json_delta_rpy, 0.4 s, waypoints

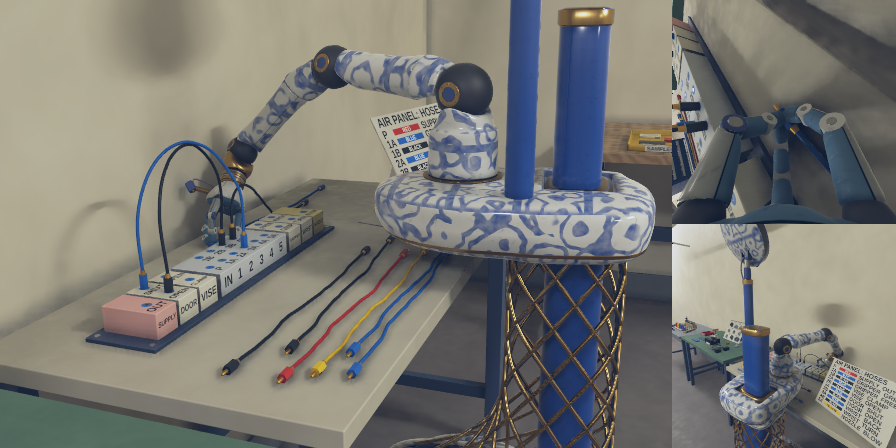R 623 3 17, 3 72 -69, -3 -69 -72, 3, tips 0 -6 142, 10 2 144, -12 2 144. Base. Camera -128 1542 530, 27 -92 -27, -96 -28 -3

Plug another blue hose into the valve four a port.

{"arm": {"position": {"x": -1.5, "y": 1.4, "z": 38.2}, "rotation": {"roll": -0.4, "pitch": -3.4, "yaw": 2.3}, "grip": 0.06, "thumb": {"thumb_x": 0.0, "thumb_y": 9.5, "thumb_z": -6.3}, "index": {"index_x": -26.0, "index_y": -8.8, "index_z": -18.9}, "middle": {"middle_x": 27.0, "middle_y": -8.9, "middle_z": -18.9}}, "base": {"forward": 0.0, "left": -0.1, "turn_left": 0.0}}
